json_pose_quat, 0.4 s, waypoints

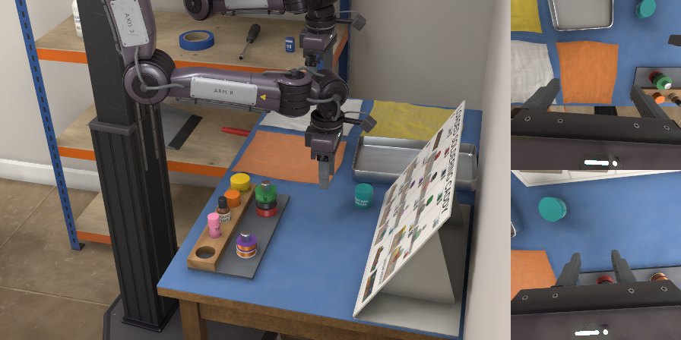R 438 -94 894, 0 0 -100, 8 -100 0, 47. L 360 108 1023, 0 0 -100, 0 -100 0, 110. Base. Camera 809 -1360 1755, -33 78 -54, 93 37 -4
{"right": {"position": [0.438, -0.094, 0.894], "rotation": [0.002, 0.999, 0.042, -0.001], "gripper": 0.047}, "left": {"position": [0.360, 0.108, 1.023], "rotation": [0.000, -1.000, 0.000, 0.001], "gripper": 0.110}, "base": [0.000, 0.000, 0.000]}

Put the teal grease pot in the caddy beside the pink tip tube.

{"right": {"position": [0.497, -0.019, 0.888], "rotation": [0.001, 0.999, 0.042, 0.002], "gripper": 0.054}}
